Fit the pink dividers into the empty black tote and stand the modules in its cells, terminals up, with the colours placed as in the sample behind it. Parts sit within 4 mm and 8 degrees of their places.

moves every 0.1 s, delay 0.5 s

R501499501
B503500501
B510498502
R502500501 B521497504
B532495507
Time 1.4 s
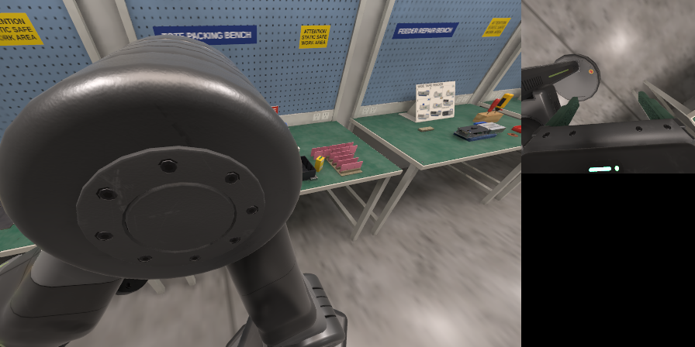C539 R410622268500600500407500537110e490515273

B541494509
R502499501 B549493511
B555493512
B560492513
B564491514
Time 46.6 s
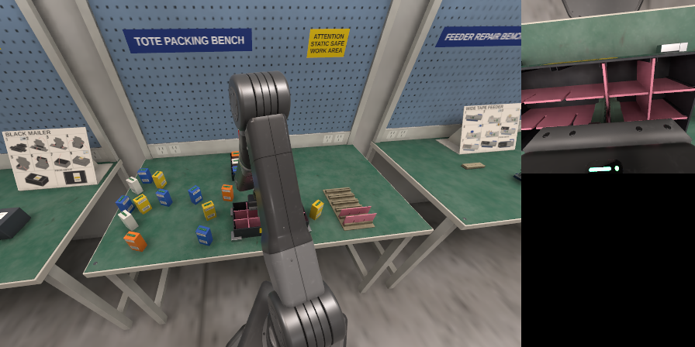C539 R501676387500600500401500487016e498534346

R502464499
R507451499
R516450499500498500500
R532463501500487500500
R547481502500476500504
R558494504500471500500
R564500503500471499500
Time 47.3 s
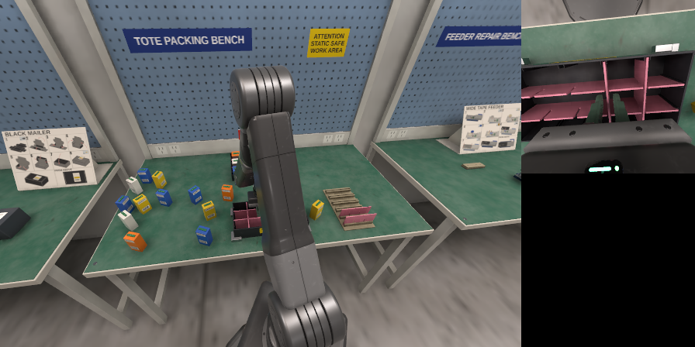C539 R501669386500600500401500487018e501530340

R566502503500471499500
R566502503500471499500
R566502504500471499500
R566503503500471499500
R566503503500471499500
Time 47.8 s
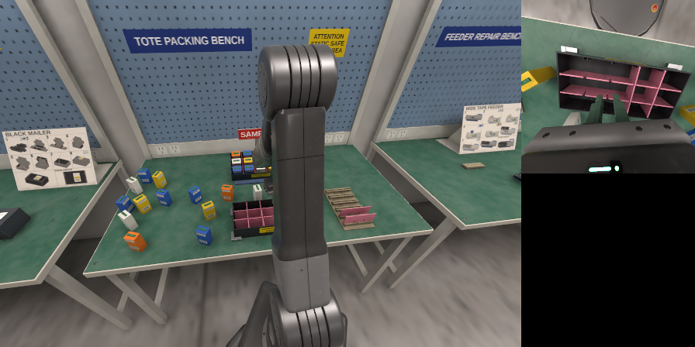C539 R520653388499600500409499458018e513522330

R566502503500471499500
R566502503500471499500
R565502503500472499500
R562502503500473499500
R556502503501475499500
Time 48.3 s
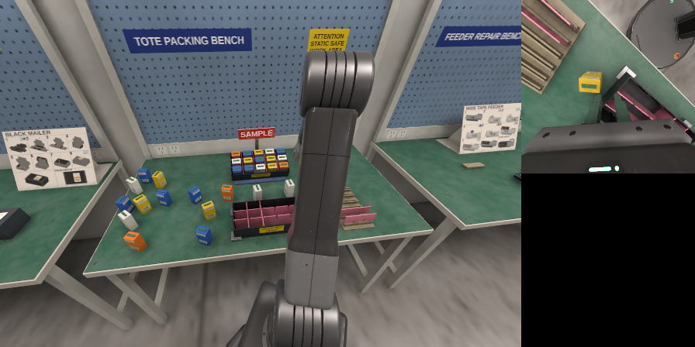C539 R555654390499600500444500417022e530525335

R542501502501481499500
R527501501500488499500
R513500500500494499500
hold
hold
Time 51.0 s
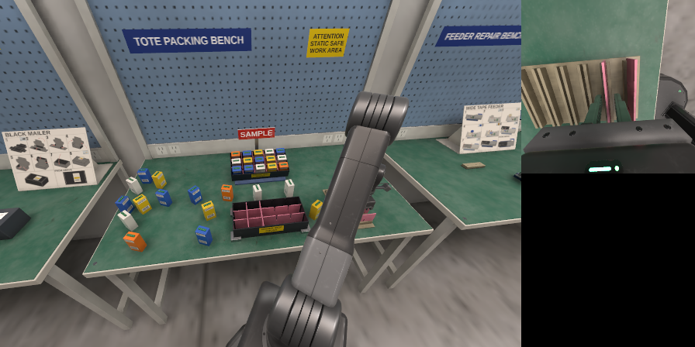C539 R603675393500600500514500401022e560545351

R500484499
R500468499
R499456499
R497452499
R490455499500501500500
R480463499500504500500
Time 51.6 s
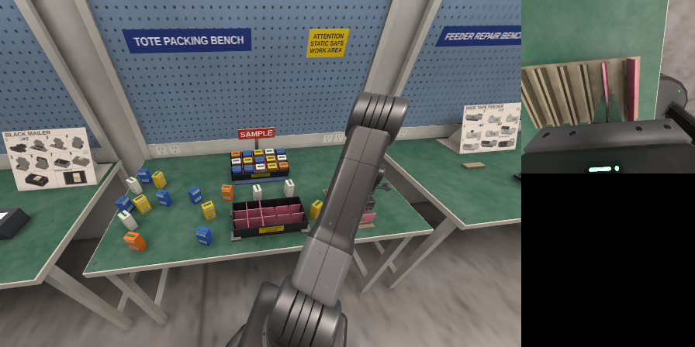C539 R603675393500600500514500401002e560546351

R467476498500515501500
R457488497500527501500
R447497497499531500500
R441500497500532500500
R438501496500532500500
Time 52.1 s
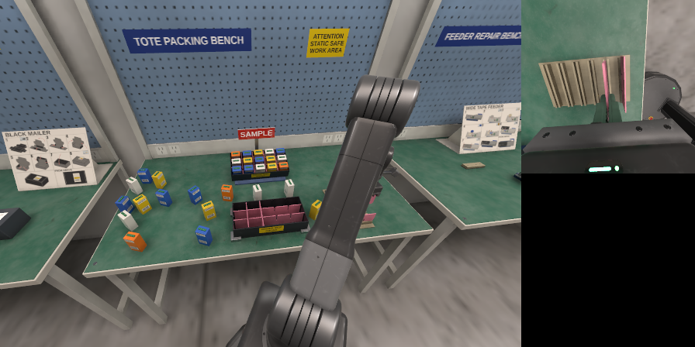C539 R601654393500600501513500401002e554534341

R438502496500532501500
R438502497500532501500
R438501496500532501500
R437501496500532501500
R438502496500532501500
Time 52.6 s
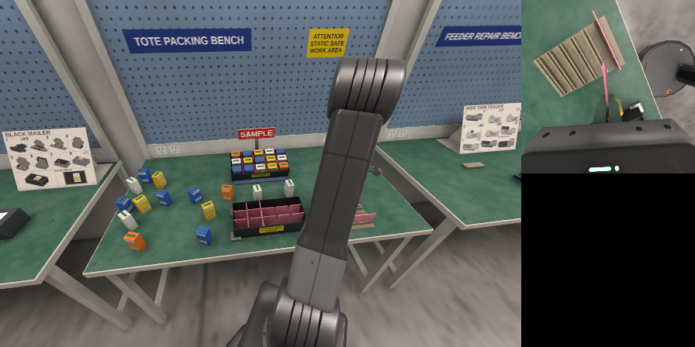C539 R577648392501600500468500405002e539526334

R440502496500532501500
R444504496500531501500
R454510497500525501500
R467516498500516501500
R483519499501508501500
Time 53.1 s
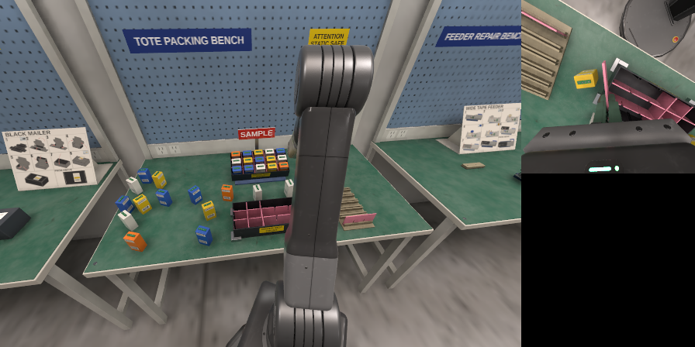C539 R544649390500600500420500440002e524522330

R495519500
R500512499500501500500
hold
hold
hold
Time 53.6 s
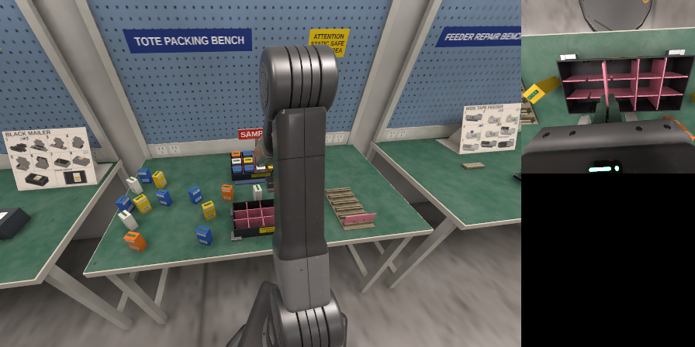C539 R517653388500600500401500484002e512522331

hold
hold
R502499499
hold
hold
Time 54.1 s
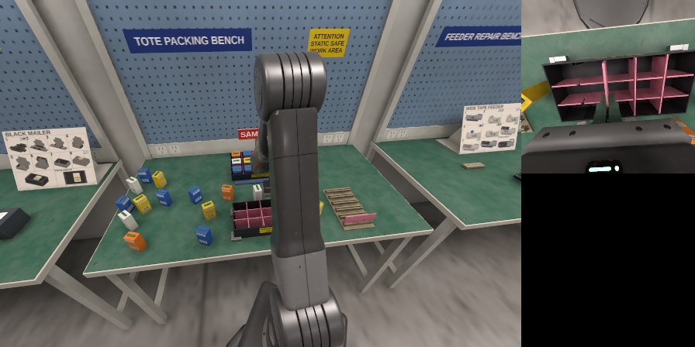C539 R515659388500600500401500487002e510525335

hold
R500503500
R500506500
R500509499
R500511499
R500515499
R501519499
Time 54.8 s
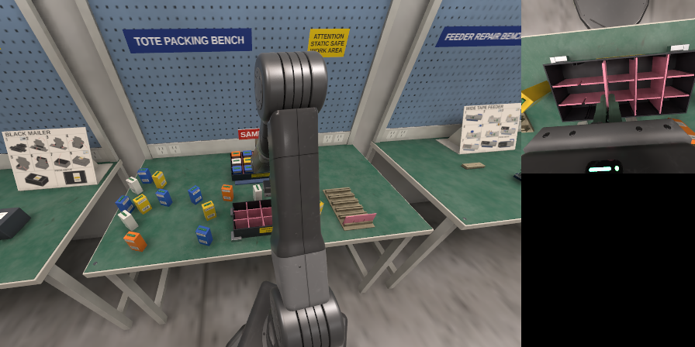C539 R516659388500600500401500487002e510525335

R501523499
R500525499
R500520499
R500513499
R500506499
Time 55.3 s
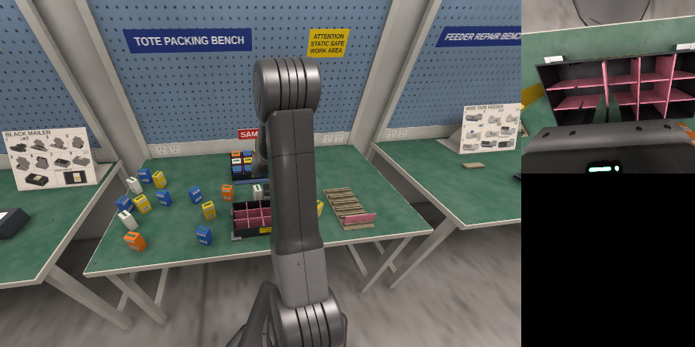C539 R516664389500600500401500487002e509528339

hold
hold
R501500499500500500516
hold
hold
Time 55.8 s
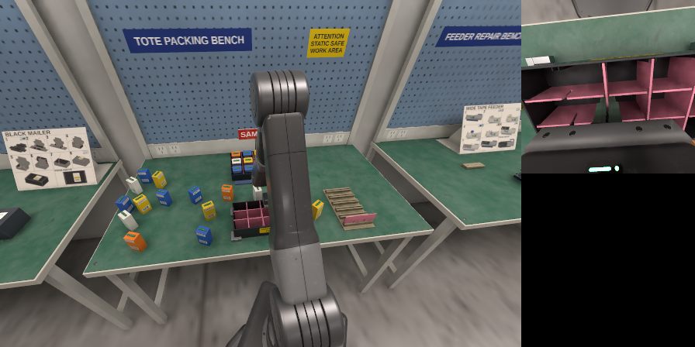C539 R516676388500600500401500487002e508534348

R500500499
hold
hold
hold
hold
R501482499
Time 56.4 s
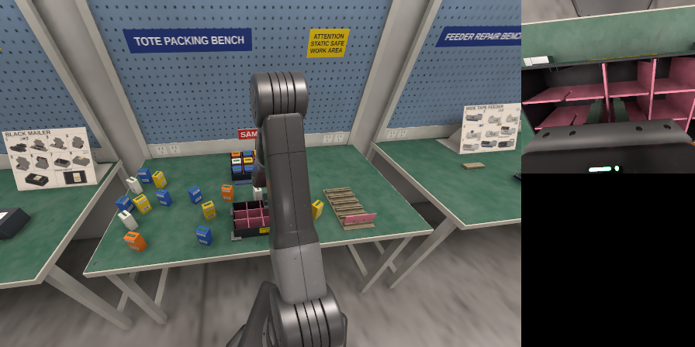C539 R516676388500600500401500487018e507534348

R502463499
R507451498
R515451498500498500500
R529465498500487500500
R542482497500475500504
R554494496500469500500
R562499495500467500500
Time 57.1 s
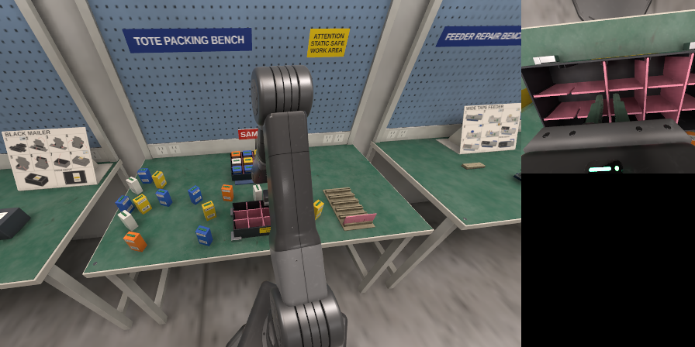C539 R516669388500600500401500487018e509530342

R567502495500466500500
R568502495500465499500
R568502495500465499500
R567503495500466499500
R567503495500466499500
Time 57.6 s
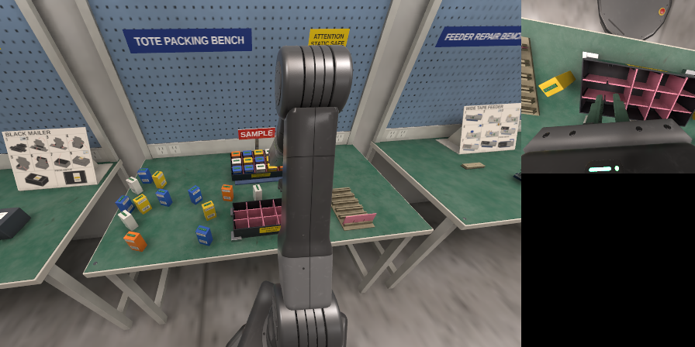C539 R534653388500600500410500457018e520522331

R567503495500466499500
R564502495501468499500
R559502496501471499500
R544501497500477499500
R529501497500485499500
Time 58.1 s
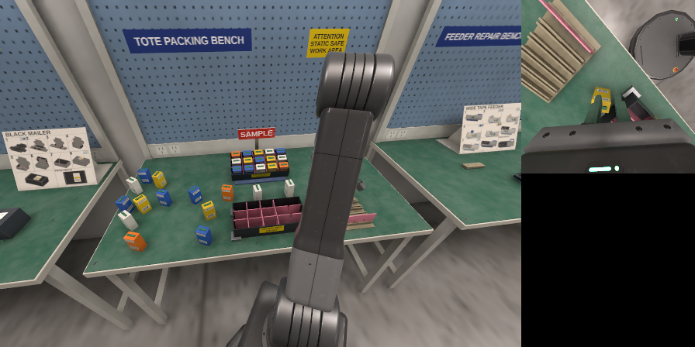C539 R570654385499600500454499411022e537525334

R514500498500493499500
R504500499500498499500
hold
hold
hold
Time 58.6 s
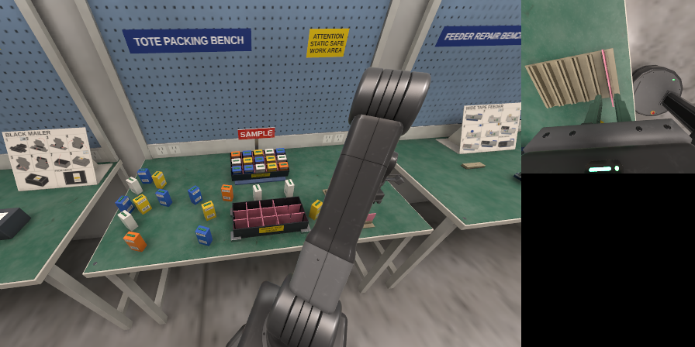C539 R601655383499600500507500400022e554532337

hold
R498499500
hold
hold
R499500499
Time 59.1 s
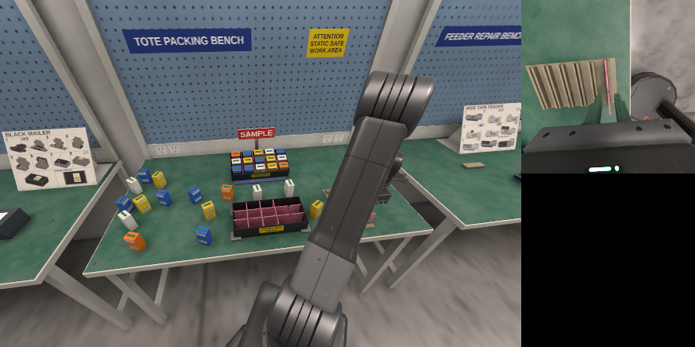C539 R605656383500600500514500401022e556533337

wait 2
R499513499
R499528499
R499535499
R499534499
R499528499
R499521499
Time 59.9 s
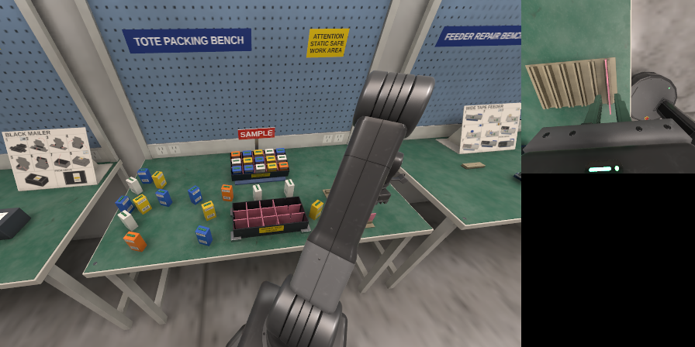C539 R604656383500600500514500401022e556533337

R499511499
hold
hold
R500498500500500500478
hold
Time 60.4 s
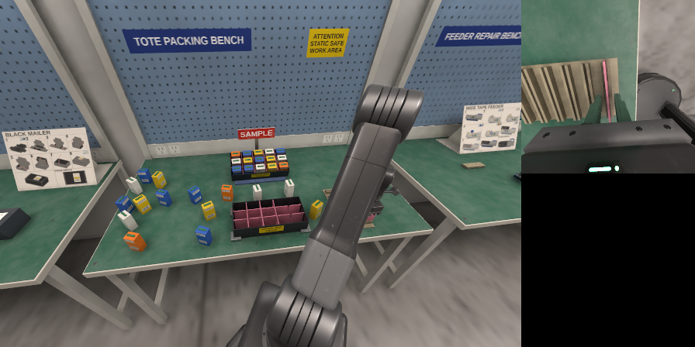C539 R604672383500600500514500401022e561541345

hold
R499500499
hold
hold
hold
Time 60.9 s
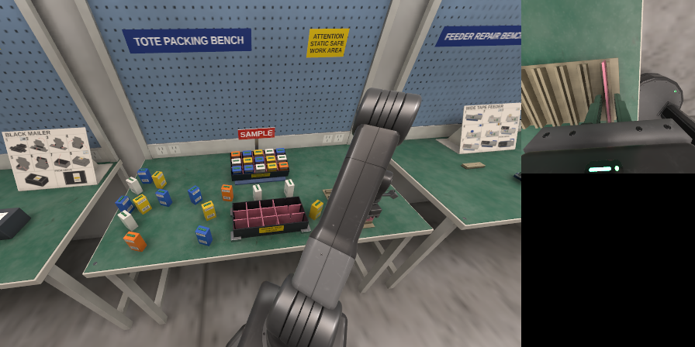C539 R604675383500600500514500401022e562543347

hold
R500484499
R500468499
R499456499
R497452500
R490455501
R482464501500503500500
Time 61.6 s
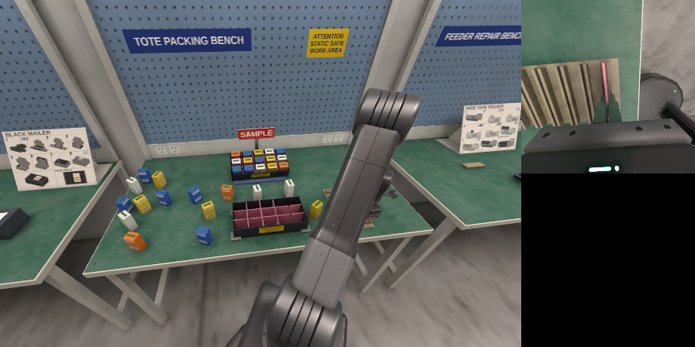C539 R604675383500600500514500401002e562542347

R472477502500514500500
R465488503500526500500
R457497504500532500500
R451500505500532500500
R448501504500532501500
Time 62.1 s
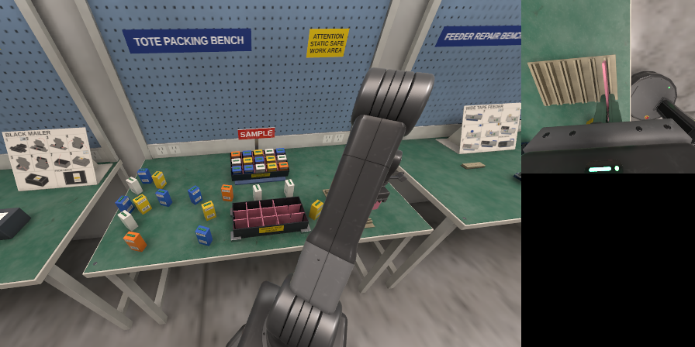C539 R602652383500600500513500401002e554531336

R447501504500533501500
R447501505500533501500
R447502505500532500500
R447502504500532500500
R447501504500533501500
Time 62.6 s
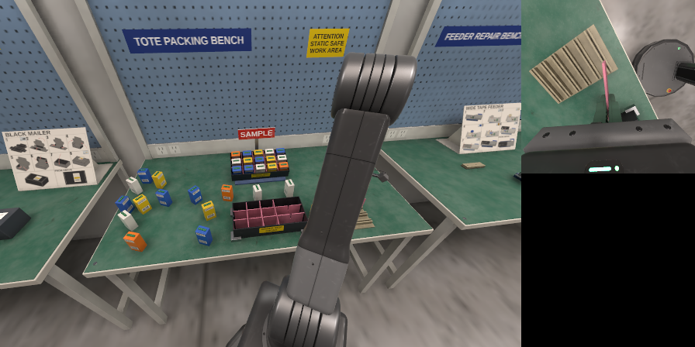C539 R580648386501600500464500407002e542525332

R450502504501533501500
R454504504501531501500
R462510503500524501500
R471516502500516501500
R484519501500508500500
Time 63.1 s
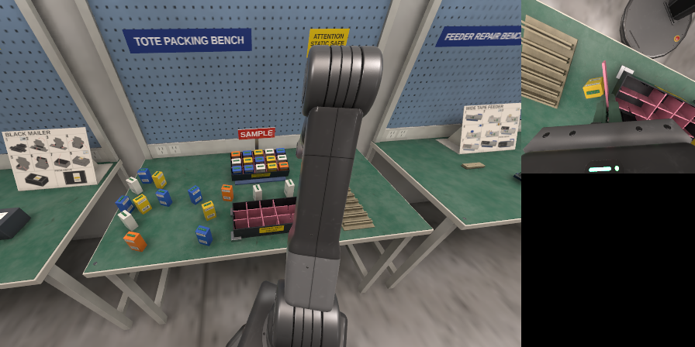C539 R551649388501600500417500445002e528522331

R495518500
R501512499
hold
hold
hold
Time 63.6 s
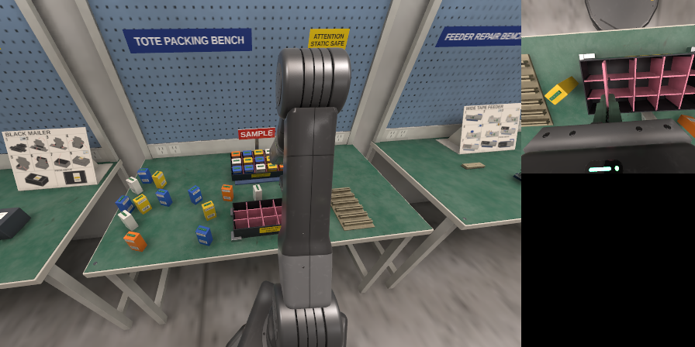C539 R531654390500600500401500485002e518523333

hold
hold
R501499499
hold
R501499499
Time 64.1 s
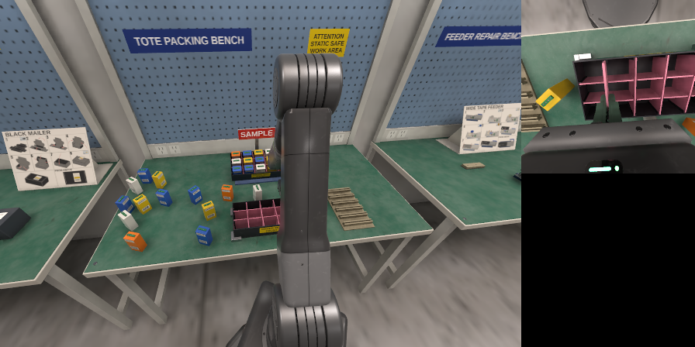C539 R531659390500600500401500486002e517526337

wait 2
R500502499
R500505500
R500509500
R500512499
R500516499501501501500
R500519499
R500522499500500500500
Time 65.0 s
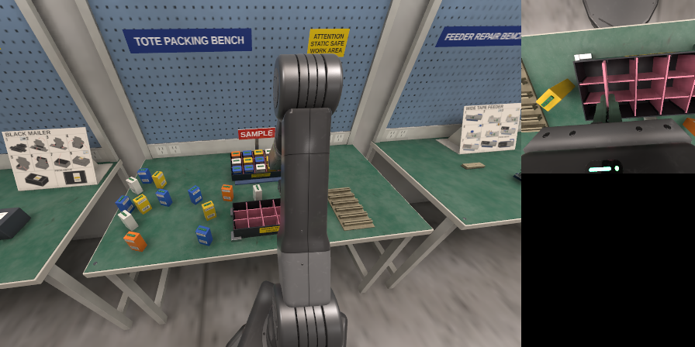C539 R531659390500600500401500486002e518526337

R500524499
R500520499
R500513499
R500506499
hold
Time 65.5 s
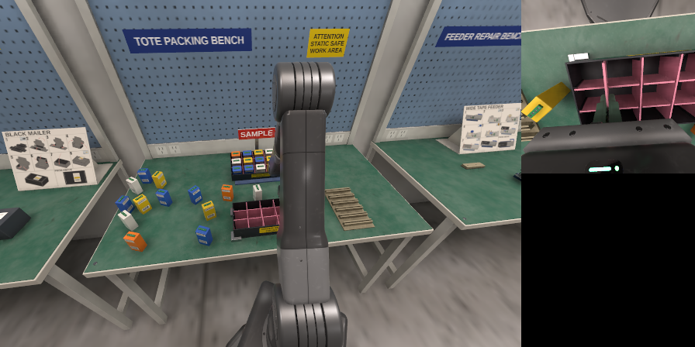C539 R531668391500600500401500487002e517530343

hold
R500500499500500500516
hold
hold
hold
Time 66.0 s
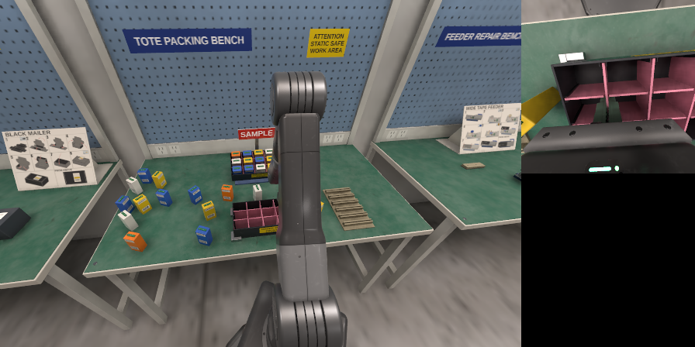C539 R531676391500600500401500487002e517535350

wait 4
R501481499
R500461499
R499445498
R493442496
R472456490500504500500
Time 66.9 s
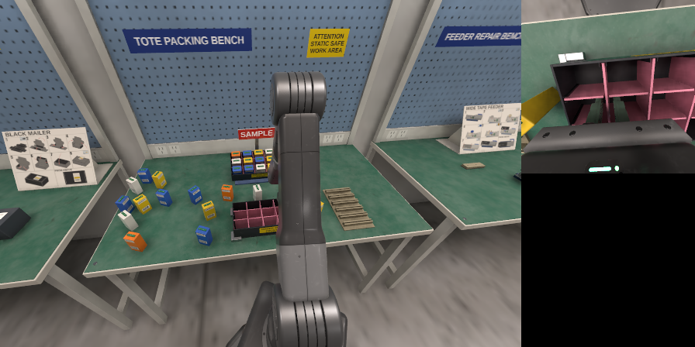C539 R531676391500600500401500487018e517535350

R450478483499508500540
R438494479499509500540
R436502478500509500540
R435506477500509501540
R435506477500509501537
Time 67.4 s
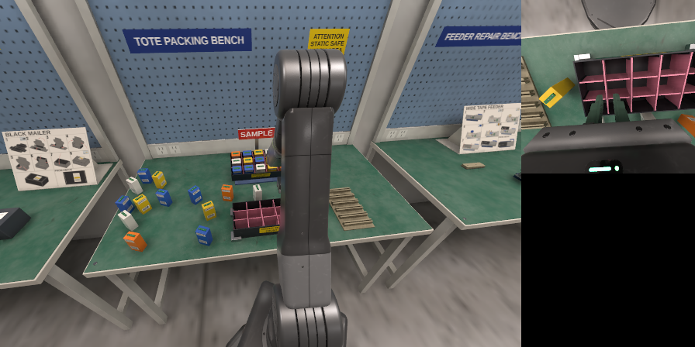C539 R528653390500600501401500487018e517524334

R436506478500509501500
R436506478500509501500
R435506478500509501500
R436507478499508501500
R439506479499508501500
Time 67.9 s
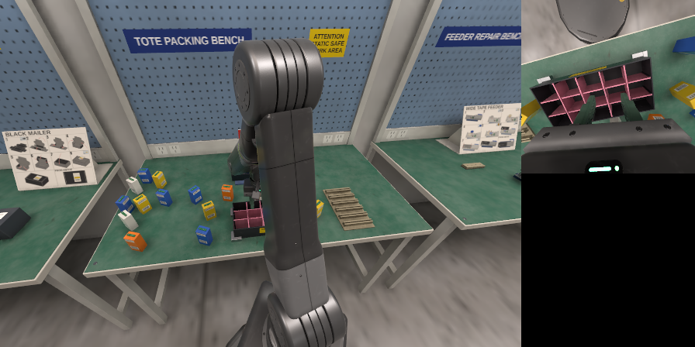C539 R495651379500600500400500504056e504520322

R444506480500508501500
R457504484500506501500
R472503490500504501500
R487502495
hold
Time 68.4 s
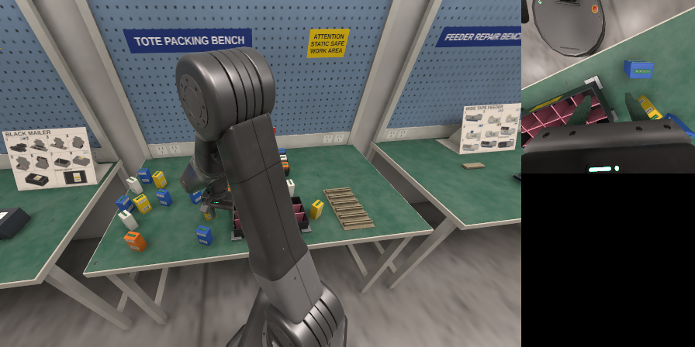C539 R461654368501600500402501520061e488522318

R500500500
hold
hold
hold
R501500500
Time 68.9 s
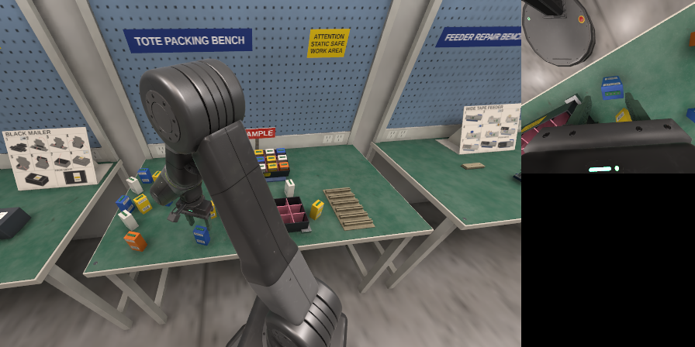C539 R444656362500600500404500528061e479525315

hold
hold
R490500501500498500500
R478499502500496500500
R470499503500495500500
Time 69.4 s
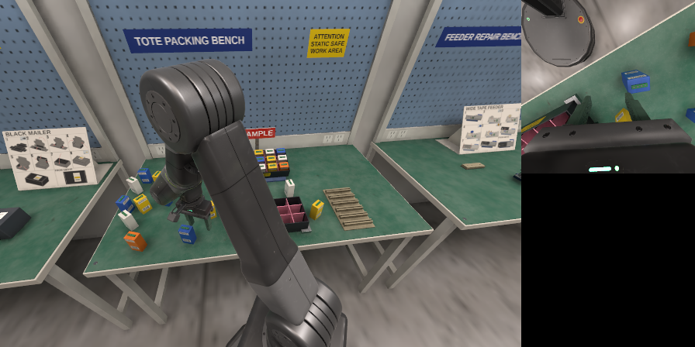C539 R444656362500600500404500528061e478525315

R469499503500495500500
R475500502500495500500
R483500501
R493499500500499501500
R499499500
hold
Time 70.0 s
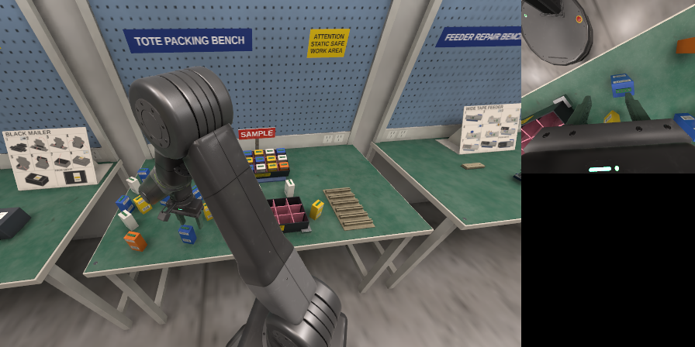C539 R434656363500600500403500523061e474527316

hold
R500511500
R500522499
R500525499
R501519500500500500500
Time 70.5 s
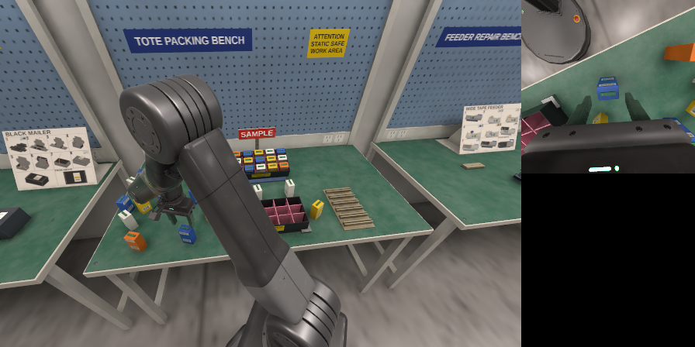C539 R428656364500600500402500519061e470530316

R502511500
R501503500
hold
R501499499500500500472
hold
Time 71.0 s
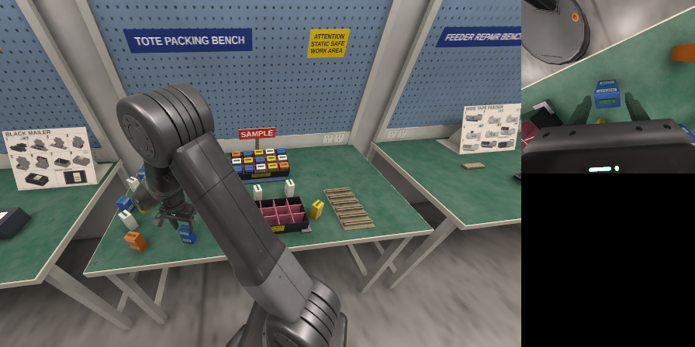C539 R427665363500600500402500519061e466533319

hold
hold
hold
hold
hold
hold
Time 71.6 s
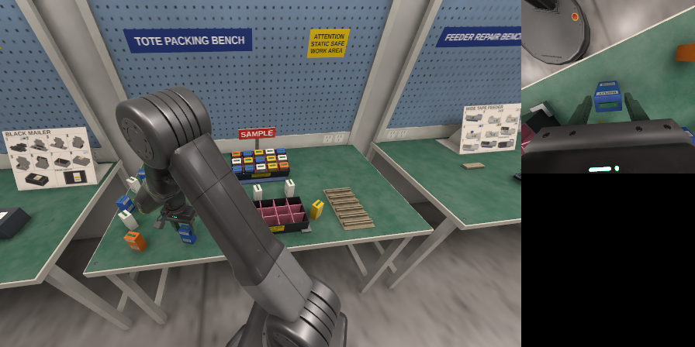C539 R428666363500600500402500519049e465535320

R500483500
R502465501
R509451503500498500500
R520447506500495500500
R536456512500494500500
R549472518500495500500
R557486521500495500500
R560495522500495499500
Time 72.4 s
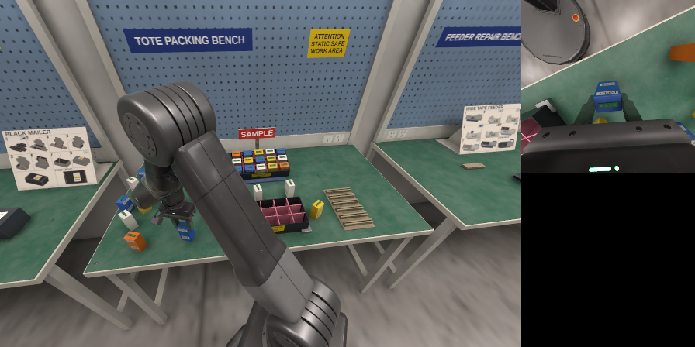C539 R428659364500600500402500519045e469531317

R561500522500495499500
R561501522500496499500
R561501521500496499500
R561501521501496500500
R561501522501495500500
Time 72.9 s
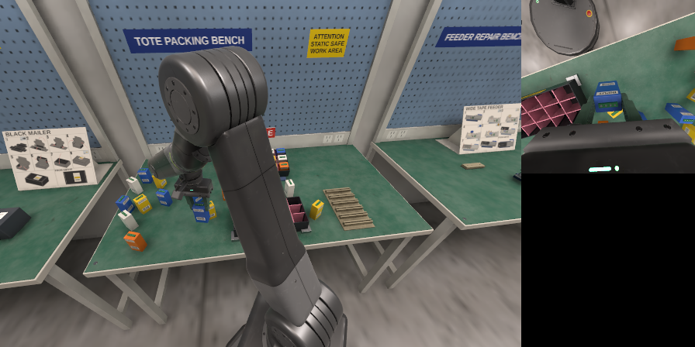C539 R448640371499600500400499509045e487521313

R561501522500495499500
R561501522500496499500
R561501522501496499500
R561501522501496499500
R560500522500496499500
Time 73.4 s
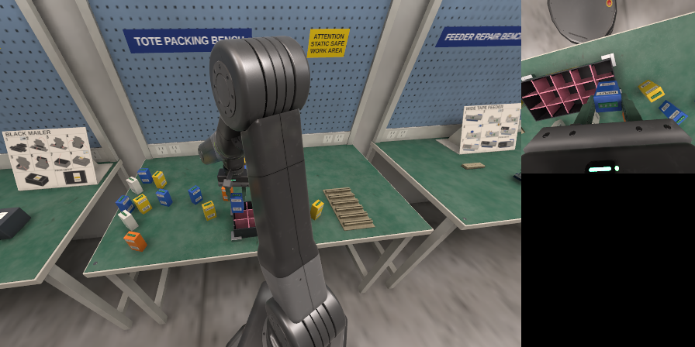C539 R480640383499600500400499501045e500519318

R557501520500496499500
R552501518500496499500
R539500514501497499500
R526500509501498500500
R513500503
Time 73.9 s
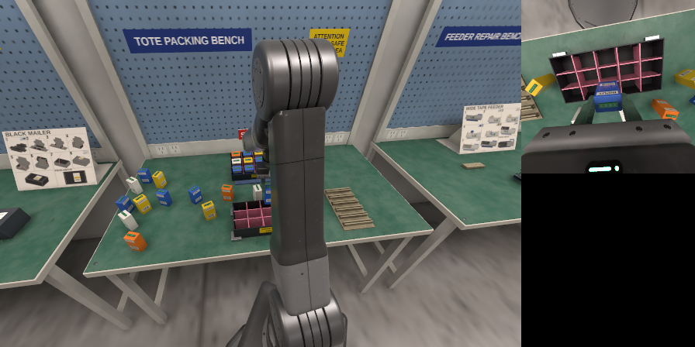C539 R512641395499600500400499493045e511520326

hold
R500500499500500499500
hold
hold
hold
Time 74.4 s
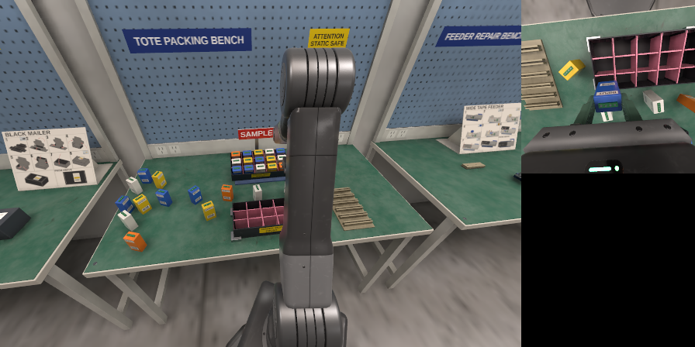C539 R536641403500600500401500487045e520523333

hold
R500498499
R499498498
hold
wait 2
R500514499
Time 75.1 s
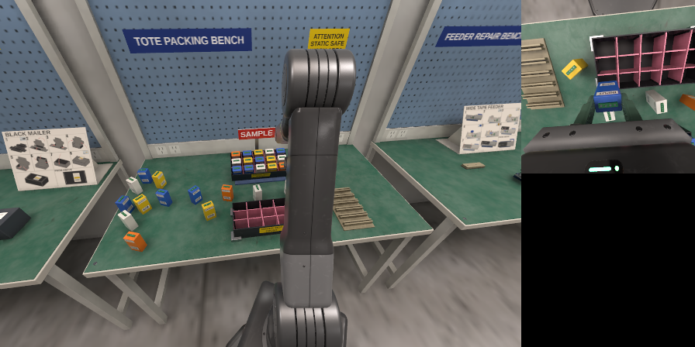C539 R537641404500600500401500487045e521524334

R500531499
R500541499
R500542499
R500535498
R501525499
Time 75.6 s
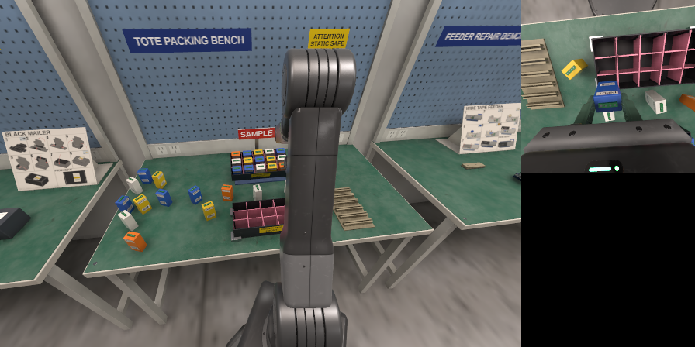C539 R537642404500600500401500487045e521524334

R501514499
R500508499
hold
hold
hold
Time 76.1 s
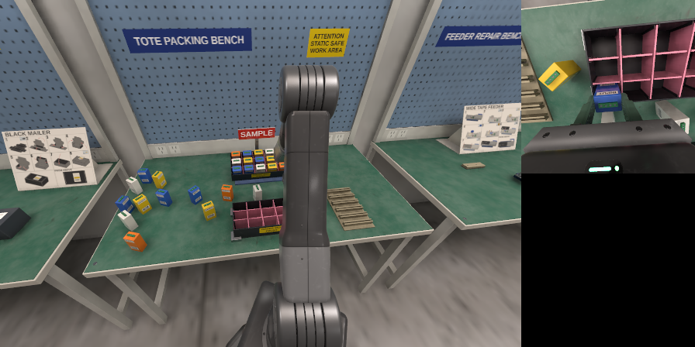C539 R536662403500600500401500487045e520531346

R500500499500500500510
R500500499500500500504
hold
hold
hold
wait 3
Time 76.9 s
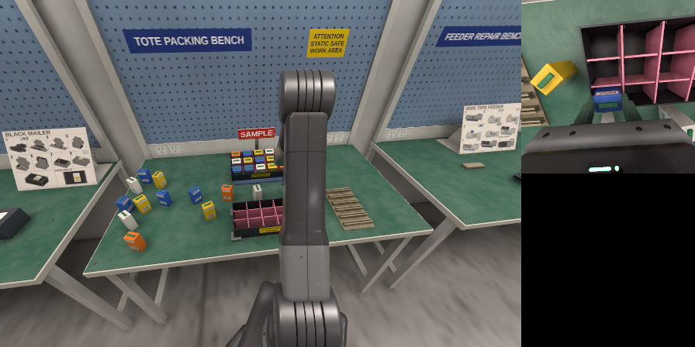C539 R537665403500600500401500487045e521534349

R501483499
R500467500
R500464505
R499471512500502500500
R499483515500512500500
R499494513500522500513
